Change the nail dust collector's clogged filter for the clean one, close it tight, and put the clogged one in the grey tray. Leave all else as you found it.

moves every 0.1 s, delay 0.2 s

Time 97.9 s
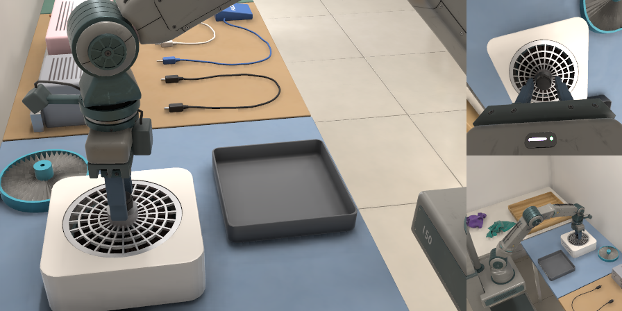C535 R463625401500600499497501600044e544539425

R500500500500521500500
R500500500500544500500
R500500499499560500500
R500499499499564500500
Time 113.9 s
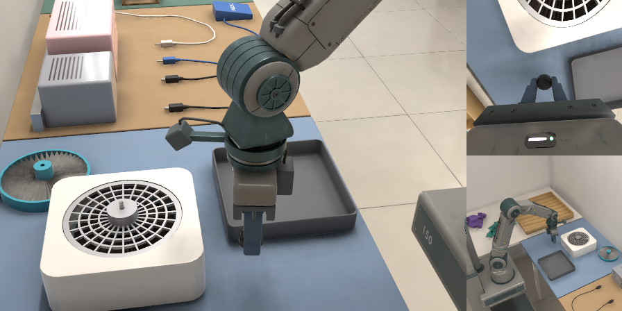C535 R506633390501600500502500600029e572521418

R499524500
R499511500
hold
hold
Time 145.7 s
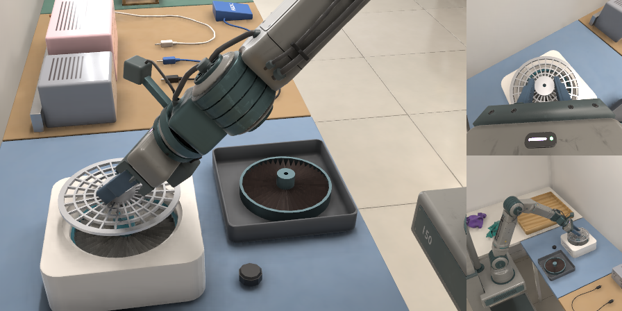C535 R461618402434572524534500594039e566523412

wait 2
R500503501
R500506501
R500508500
R501508500
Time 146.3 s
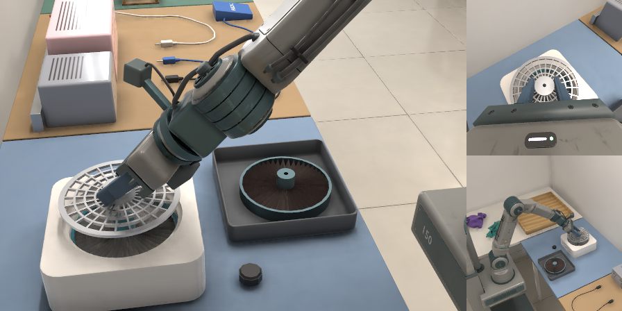C535 R461619402434572524535500594039e566524412

R501508500
R500507500
R500504500
hold
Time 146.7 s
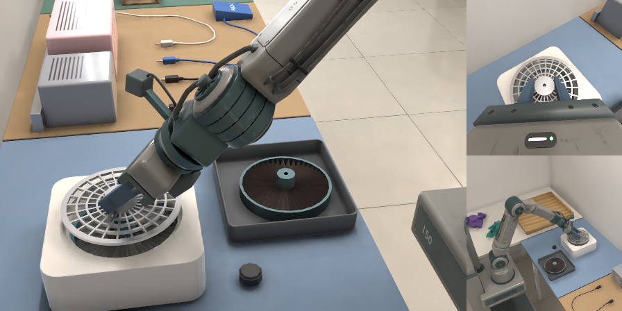C535 R461622402434572524535500594039e564525411

hold
hold
hold
R500506500
R500513500
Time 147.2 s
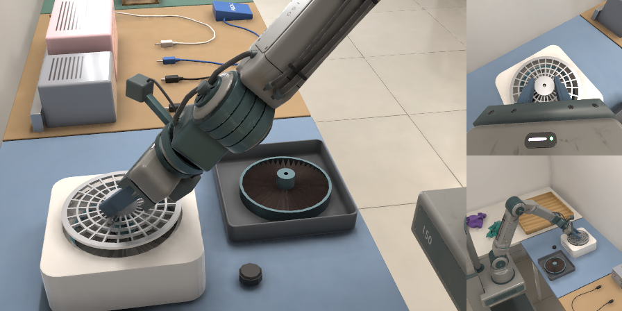C535 R461623402434572524535500594039e563525411

R500515500e490505502
R500511500e492504502
R500506501
hold
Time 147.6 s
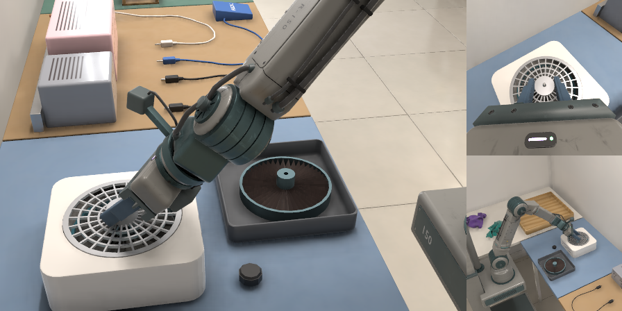C535 R461628402434571524535500594039e561526411

hold
R500504500500500499517
hold
hold
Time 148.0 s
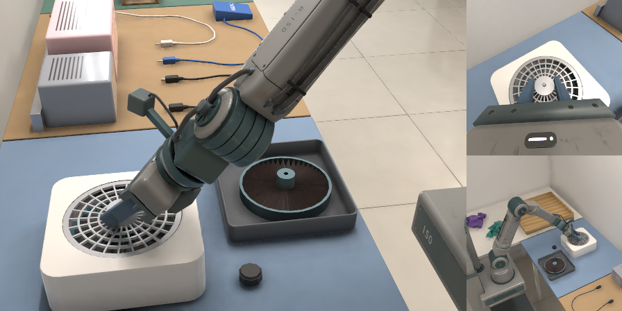C535 R461628402434571524535500594040e560526411

hold
R500502500
R501496500499504498500
R503489500498508497500
R505478498497514495500
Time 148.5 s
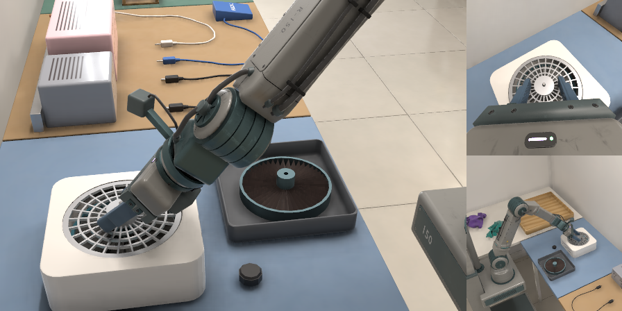C535 R461628402434571524535500594056e560527411

R509473497497516492500
R516478495499511486500
R523488495501501481500
R528496494501493480500
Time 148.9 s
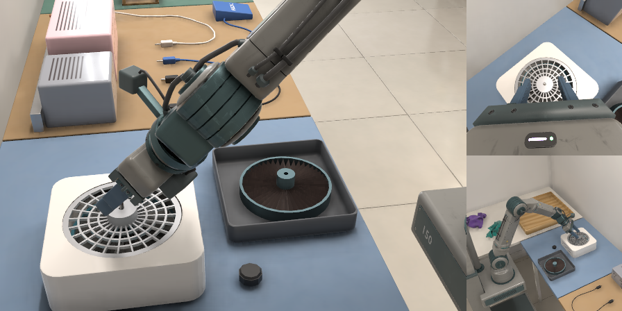C535 R463620401446578533551499586056e562526411

R529500494501488480500
R529501494500486481500
R530502494498485481500
R534502492495485482500
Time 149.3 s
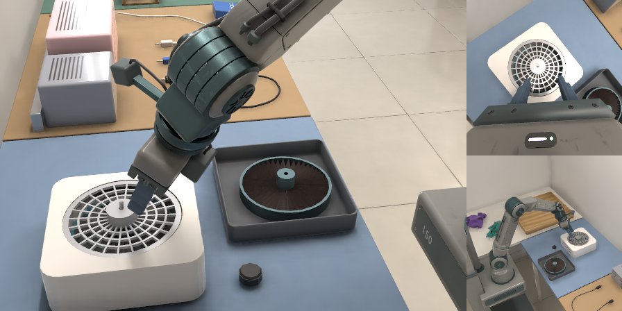C535 R474618399466589530540485590056e565524414

R540502489492486483500
R546503486489487484500
R549506485487488484500
R544518487488490487500
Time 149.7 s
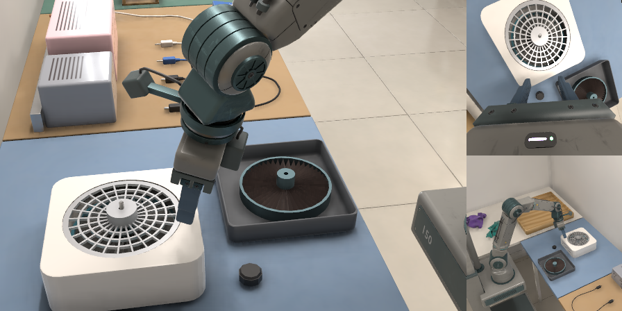C535 R489619395484597517517486597056e569522418

R535531489490493490500
R520536494494496494500
R508531497
R501521500
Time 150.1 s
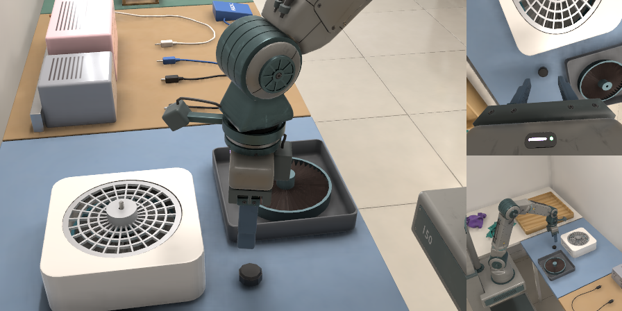C535 R505627390499600501504499600056e574520420

R500513500
R499506500500500500500
R500504500
hold
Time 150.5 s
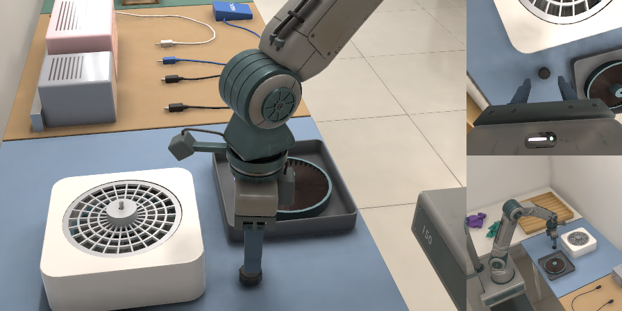C535 R506635390500600500503500600056e569522422

hold
hold
R500509500
R499518500
R499523500
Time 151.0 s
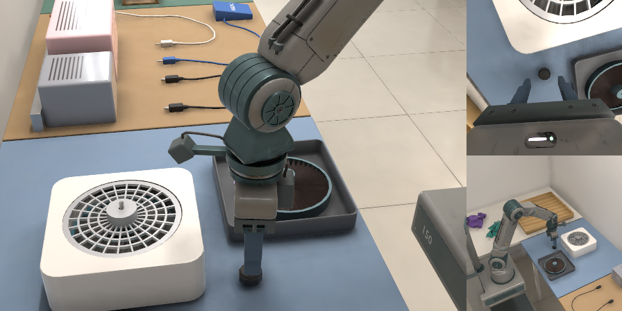C535 R506635389500600500503500600056e568523422

R499521500
R500518500
R500514500
R500507500
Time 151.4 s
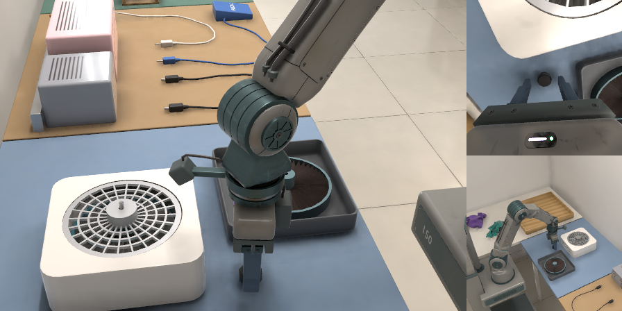C535 R506644389500600500503500600056e563525422

hold
hold
R500500500500500500460
R500500500500500500460
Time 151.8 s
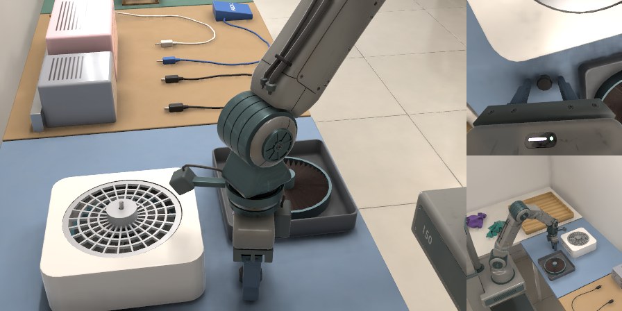C535 R506647389500600500503500600056e560527422

R500500500500500500461
hold
R500499500
R500490500
R500478500
